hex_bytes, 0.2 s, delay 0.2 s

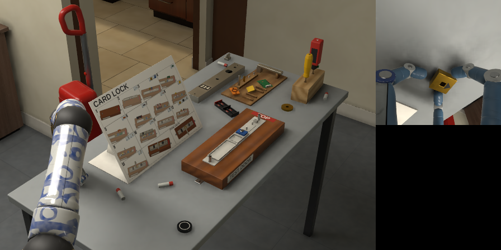R -392 1148 1352, -4 100 3, -89 -5 46, 49, tips 0 -31 132, 29 16 134, -29 16 135. Base. Camera 1151, 0 56 83, 100 0 0

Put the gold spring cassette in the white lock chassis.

7FD80976B800800800A87800800800800800800800800800800800800
